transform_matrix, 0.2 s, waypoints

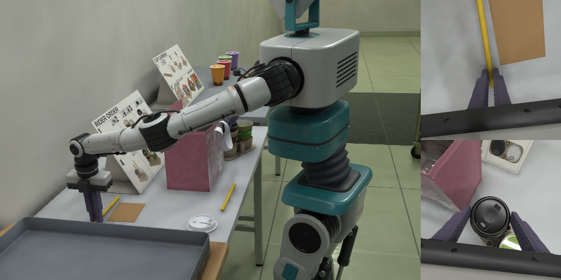R 485 -238 143, 47 33 -82, 58 -81 0, 86. L 573 418 14, 2 -6 -100, -95 -33 0, 10. Base. Camera -485 1319 775, 52 -77 -36, -84 -54 -5
right matrix: 0.667 0.580 0.468 0.485 0.475 -0.814 0.334 -0.238 0.575 0.000 -0.818 0.143; gripper: 0.086
left matrix: 0.326 -0.945 0.024 0.573 -0.943 -0.327 -0.059 0.418 0.063 -0.003 -0.998 0.014; gripper: 0.010
base: 0.000 0.000 0.000

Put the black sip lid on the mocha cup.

right matrix: 0.667 0.584 0.463 0.485 0.478 -0.812 0.335 -0.238 0.571 -0.002 -0.821 0.123; gripper: 0.085
left matrix: 0.326 -0.945 0.027 0.573 -0.943 -0.327 -0.061 0.418 0.067 -0.005 -0.998 0.014; gripper: 0.008
